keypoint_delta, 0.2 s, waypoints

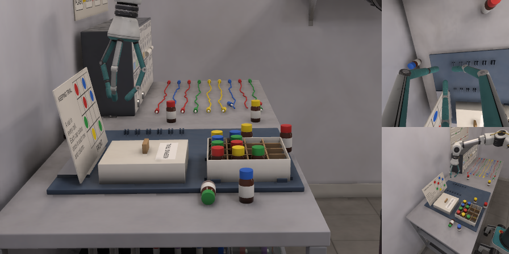R -197 289 1463, -15 99 -7, 79 7 -61, 39, tips 0 -26 199, 22 13 199, -22 13 199. Base. Camera 403, -1 25 97, 100 2 0

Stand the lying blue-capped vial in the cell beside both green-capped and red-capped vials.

R475509506485491511462497501t500500500i500500500m500500500 B500500500
